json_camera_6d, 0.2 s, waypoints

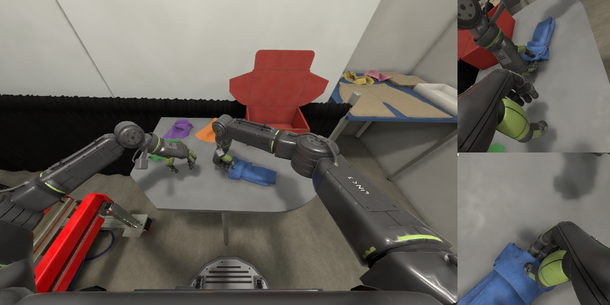R 10 68 687, 58 59 56, -81 33 49, 7, tips 16 37 123, 21 59 126, 4 58 125, -13 54 122, -28 55 110. L -176 61 592, 0 67 74, -93 28 -25, 41, tips 15 -19 124, 21 -75 125, 4 -75 125, -13 -75 122, -28 -77 109. Base. Head 0 48. Camera 1360, 0 -67 -74
{"right": {"position": [0.010, 0.068, 0.687], "rotation": [-0.098, 0.739, -0.667, -0.808, 0.332, 0.487], "gripper": 0.007, "thumb": [0.016, 0.037, 0.123], "index": [0.021, 0.059, 0.126], "middle": [0.004, 0.058, 0.125], "ring": [-0.013, 0.054, 0.122], "little": [-0.028, 0.055, 0.110]}, "left": {"position": [-0.176, 0.061, 0.592], "rotation": [0.371, 0.688, -0.624, -0.929, 0.277, -0.247], "gripper": 0.041, "thumb": [0.015, -0.019, 0.124], "index": [0.021, -0.075, 0.125], "middle": [0.004, -0.075, 0.125], "ring": [-0.013, -0.075, 0.122], "little": [-0.028, -0.077, 0.109]}, "base": [0.000, 0.000, 0.000], "head": [-0.001, 0.837]}

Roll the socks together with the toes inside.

{"right": {"position": [0.013, 0.062, 0.680], "rotation": [-0.106, 0.740, -0.664, -0.858, 0.270, 0.438], "gripper": 0.000, "thumb": [0.017, 0.054, 0.117], "index": [0.020, 0.048, 0.122], "middle": [0.004, 0.053, 0.123], "ring": [-0.012, 0.053, 0.122], "little": [-0.028, 0.055, 0.110]}, "left": {"position": [-0.176, 0.061, 0.592], "rotation": [0.370, 0.688, -0.624, -0.929, 0.275, -0.248], "gripper": 0.041, "thumb": [0.015, -0.019, 0.124], "index": [0.021, -0.075, 0.125], "middle": [0.004, -0.075, 0.125], "ring": [-0.013, -0.075, 0.122], "little": [-0.027, -0.077, 0.109]}, "base": [0.000, 0.000, 0.000], "head": [-0.001, 0.837]}
